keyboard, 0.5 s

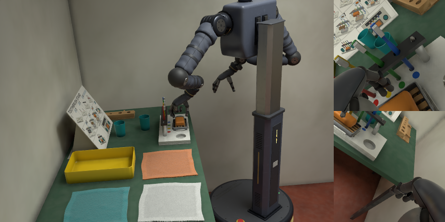R 302 766 2128, 0 100 0, -100 0 7, 96, tips 15 -12 123, 21 106 124, 4 106 125, -13 107 122, -28 104 102. L 16 814 1901, 0 100 0, 100 0 0, 58, tips 15 -10 124, 24 -83 126, 6 -84 125, -10 -40 66, -22 -40 59. Base. Camera 906, -3 38 92, 100 7 0

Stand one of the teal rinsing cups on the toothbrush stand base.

L> d5 r8 w86 e1 z27 thumb 0 7 0 index 0 -7 0 middle 0 -7 0
